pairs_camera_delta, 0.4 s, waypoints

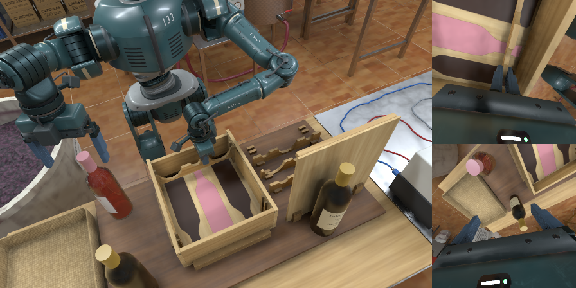R -291 30 608, 9 73 68, 100 -9 -4, 110. L -38 52 985, 9 64 77, -38 -69 62, 8. Base. Camera 876, -9 -63 -77

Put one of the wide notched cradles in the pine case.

R: position x=+0 y=+0 z=+0 | L: position x=+2 y=+16 z=+20 rotation rx=-0.1 ry=-0.1 rz=+0.0 grip=-8 | base forward=+0 left=+0 turn_left=+0.0
